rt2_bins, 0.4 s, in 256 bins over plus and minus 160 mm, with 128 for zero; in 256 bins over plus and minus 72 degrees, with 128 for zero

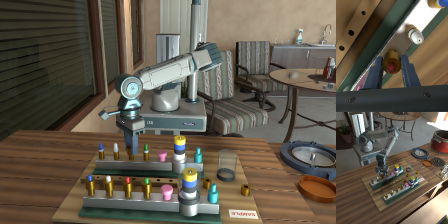R 583 -68 893, 0 0 -100, -72 -69 0, 26. Base. Camera 1330 114 1308, -94 -7 -34, -8 100 0

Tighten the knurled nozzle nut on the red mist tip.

0 128 128 128 128 128 128 166 128 128 128
